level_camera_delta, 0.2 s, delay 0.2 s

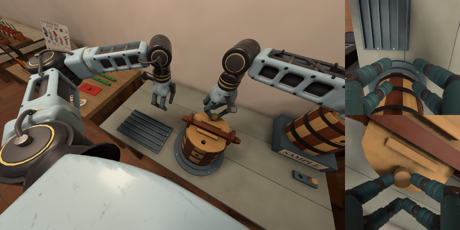R 168 373 278, 0 100 0, -100 0 -2, 17, tips 19 -17 129, 19 17 130, -19 5 126, -19 -5 126. L -35 385 330, 0 100 0, 48 0 88, 27, tips 18 22 131, 19 -22 131, -19 -22 131, -19 22 131. Base. Head 28 55. Camera 635, 0 82 57, 100 0 0

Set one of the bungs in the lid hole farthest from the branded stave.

R500511499500500501485t500526487i500457468m500471477r500530477 L500500500500500500499t500500500i500501500m500500500r500500500 B500500500
